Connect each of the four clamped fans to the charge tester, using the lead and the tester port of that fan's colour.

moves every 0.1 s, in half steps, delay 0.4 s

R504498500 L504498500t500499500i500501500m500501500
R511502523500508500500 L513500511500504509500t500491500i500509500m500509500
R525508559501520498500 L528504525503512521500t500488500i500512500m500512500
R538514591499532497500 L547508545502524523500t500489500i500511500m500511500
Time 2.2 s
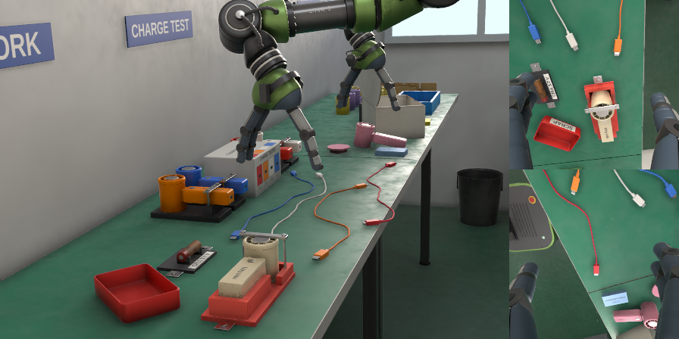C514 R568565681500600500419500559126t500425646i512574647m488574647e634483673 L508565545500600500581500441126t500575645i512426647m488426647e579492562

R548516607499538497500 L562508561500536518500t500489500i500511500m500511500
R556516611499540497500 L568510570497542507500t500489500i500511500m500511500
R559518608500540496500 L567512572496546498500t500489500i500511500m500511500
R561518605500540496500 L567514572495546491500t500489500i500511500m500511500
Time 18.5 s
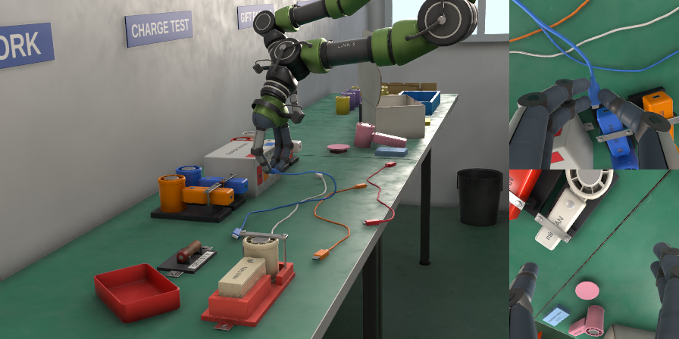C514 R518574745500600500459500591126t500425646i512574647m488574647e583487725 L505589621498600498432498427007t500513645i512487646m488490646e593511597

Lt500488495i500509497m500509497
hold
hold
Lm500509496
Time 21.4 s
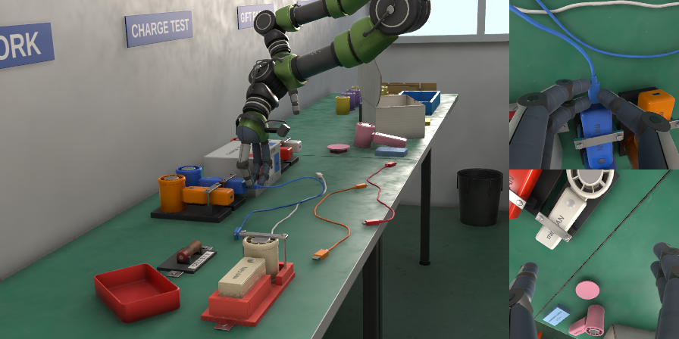C514 R518574745500600500459500591126t500425646i512574647m488574647e582487725 L495596625495599484449484415006t500512645i512487646m488490646e573506610

L488498507t500494497i500507497m500507497
L493498505t500501500i500501500m500501500
L498500504t500502500i500498500m500498500
L502500501t500503500i500497500m500497500
L503500499t500504500i500496500m500496500
L504498500i500498500
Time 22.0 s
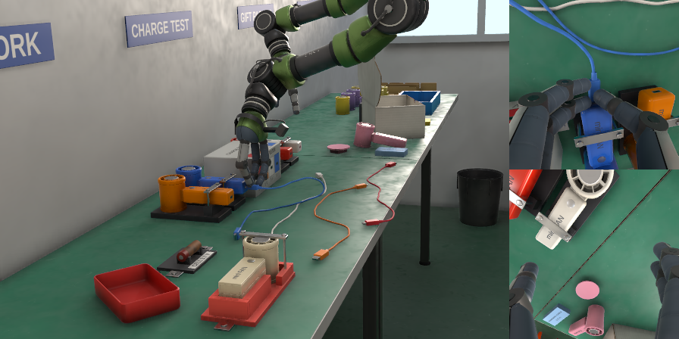C514 R518574745500600500459500591126t500425646i512574647m488574647e582486726 L494596626495599484449483416002t500508643i512488646m488490646e572506610

L505498498504496500500t500503501m500495501
L508498497510490498500t500502501m500494501
L512498494516482494500m500494501
L512500493521476492500
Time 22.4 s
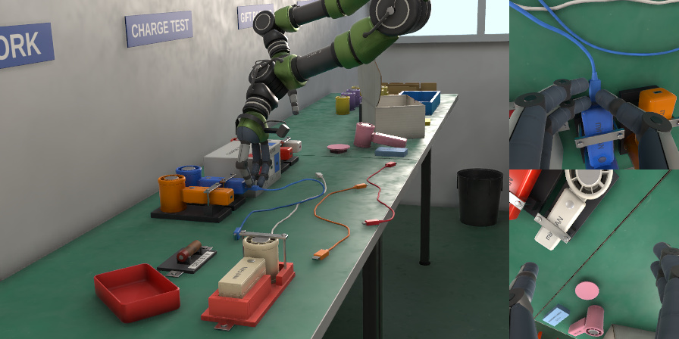C514 R517575746500600500459500591126t500425646i512574647m488574647e582487726 L494597626494599484449483416006t500511642i512485646m488490645e574507610

L513500491523474493500m500500501
L512500493520478494500m500502500
L510498494513486495500
Lt500502501m500499500
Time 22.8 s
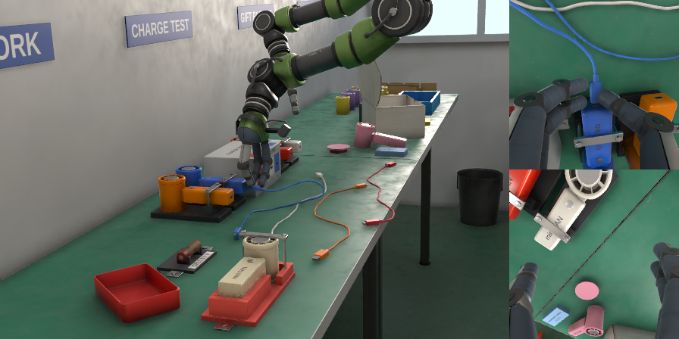C514 R517574746500600500459500591126t500425646i512574647m488574647e583487725 L496596626496599490454489412011t500513643i512484646m488484646e575507608

Lt500503502i500499501
Lt500504502m500498500
hold
Lt500502501
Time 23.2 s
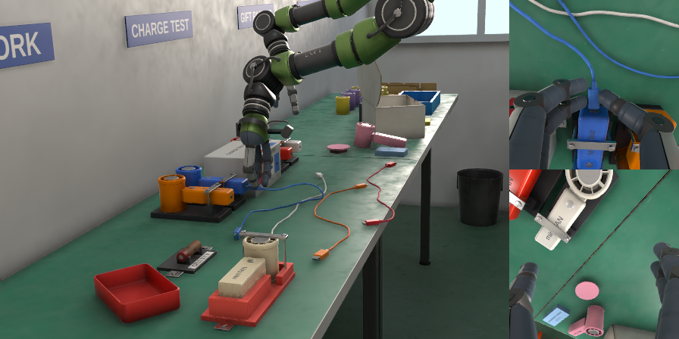C514 R518574745500600500459500591126t500425646i512574647m488574647e583487725 L497597625500600500464500407011t500513643i512484646m488485646e576508606

Lt500496501i500506500m500505500
Lt500496500
Lt500495500i500506500m500505500
Lt500494500i500506500m500505500
Li500506500m500501500
Lt500500499i500506500
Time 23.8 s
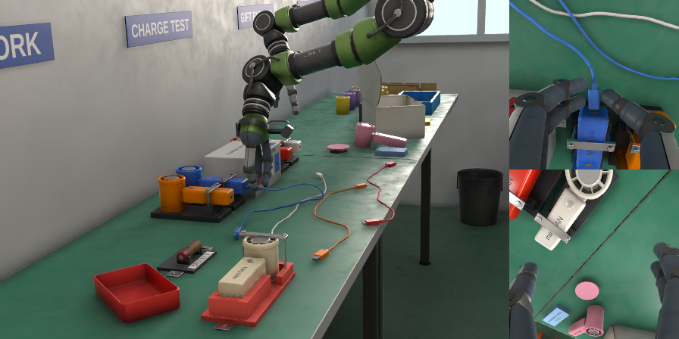C514 R517574746500600500459500591126t500425646i512574647m488574647e583487725 L497597625501600500465500406015t500517646i512484647m488484647e576508606

Lt500497498i500502499m500504498
Lt500494497i500502498m500507497
hold
Lt500495498m500506498
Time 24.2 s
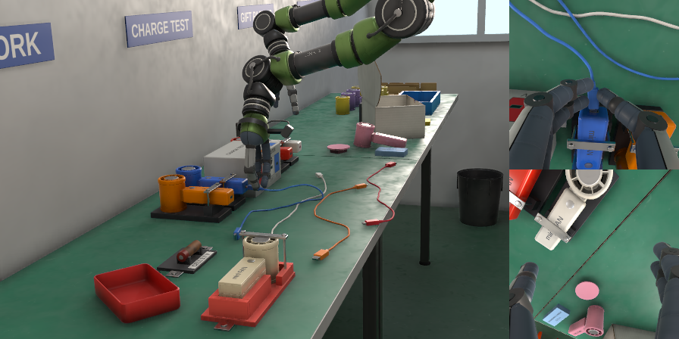C514 R518574745500600500459500591126t500425646i512574647m488574647e583487725 L497597625501600500465500406005t500511646i512492647m488487647e576508606

Lt500497499i500501499m500504499
Lt500496498i500502499
Lt500495498m500506498
Li500502499
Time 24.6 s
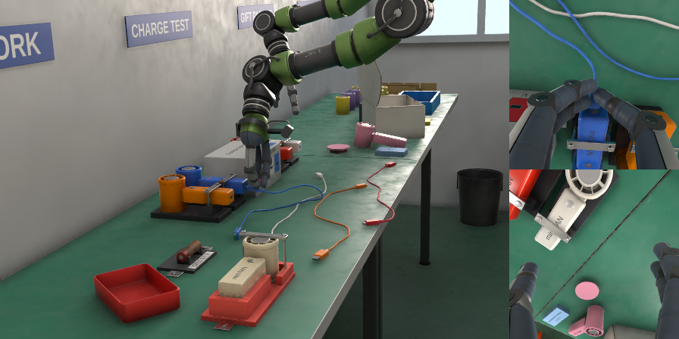C514 R517574745500600500459500591126t500425646i512574647m488574647e583487725 L497597625501600500465500406000t500508644i512495645m488490646e576508606

hold
Li500502499
Lt500495498
L502500496
